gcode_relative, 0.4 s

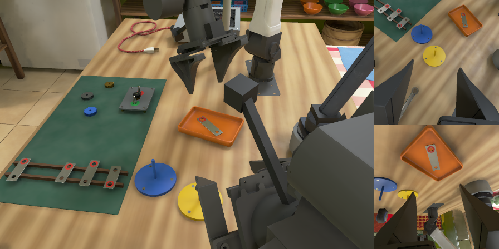R 227 -91 109, -27 38 -88, -81 -59 0, 75. L 204 207 160, 31 -67 -67, -92 -38 -5, 75. Camera 242 462 451, 4 -77 -64, -100 -2 -3

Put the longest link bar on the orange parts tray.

T1 G91 G1 X1.7 Y-3.9 Z6.4 A-0.5 B-0.2 C0.0 S74.9
